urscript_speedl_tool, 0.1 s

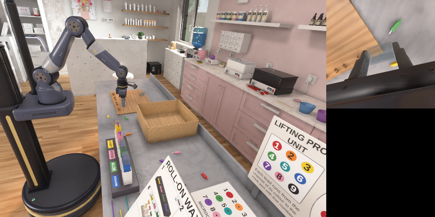R -238 546 1059, 0 100 0, 15 0 -99, 49. Base. Camera 645, 3 47 88, 100 -7 0

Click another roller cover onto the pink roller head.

speedl(in_tool([-0.002, 0.256, -0.094, 0.02, 0.01, -0.15]), a=5)
rq_move(167)
set_base([0.000, 0.000, 0.00])
